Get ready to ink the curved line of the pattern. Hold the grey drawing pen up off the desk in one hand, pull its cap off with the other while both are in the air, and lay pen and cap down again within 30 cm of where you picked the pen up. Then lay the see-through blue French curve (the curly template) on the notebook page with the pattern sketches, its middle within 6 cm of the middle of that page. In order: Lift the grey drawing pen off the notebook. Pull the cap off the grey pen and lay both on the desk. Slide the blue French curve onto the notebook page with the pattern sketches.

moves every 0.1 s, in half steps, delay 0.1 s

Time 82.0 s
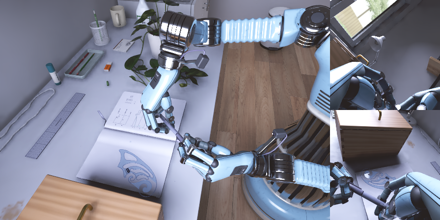C547 R502615347551586503422547458000t516588624i527592627m505590626r491563563l479562555e536591425 L514612330435498576572531562000t515414624i526407628m506406628r491437565l479439557e638658324

Rt501508497i496492498m502496499r499500497l500500497
R500502500t501510495i496491497m501494498r499501497l500501497
R500506500l500501498
R500508500t499496502i499502499m501507501r500502500l501500501
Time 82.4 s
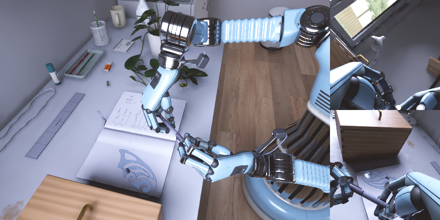C547 R502615347551586503422547458000t517589623i526591628m506586626r490563558l478562551e536591425 L514612330435498576572531562000t515415624i526407628m506406628r491437565l479439557e638658324

R502508500r500500506l502499506
R502506500r500500509l502498508
Rr500499509l501499508
Rt499500500i499496498m500501500r500500506 Lt500499500
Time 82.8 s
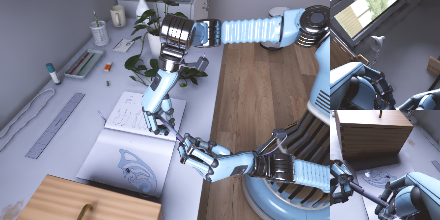C547 R502617347551586503422547458000t517588623i526595628m507590627r491563563l479561556e536592425 L514612330435498576572531562000t515415624i526407628m506406627r491437565l479439557e638658324

Rt500504499i498494498m500498499r500500501l501500500
Rt500502499i499495498m500500499r500500497l501501497
Rt501511494i497486496m499491497l501500497
Rt501507496i498489497m499494499r499500496l501500497
